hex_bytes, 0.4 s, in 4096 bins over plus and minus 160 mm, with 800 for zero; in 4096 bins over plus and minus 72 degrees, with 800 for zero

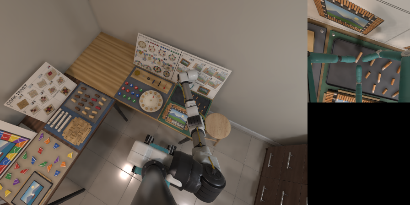R 275 1172 555, 0 100 0, 77 0 -64, 18, tips 0 -16 167, 14 7 167, -13 8 167. Camera 1178, 0 93 36, 100 0 0

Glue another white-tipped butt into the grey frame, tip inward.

80D81A8CF80480F7EBE4F800800800800800800800800800
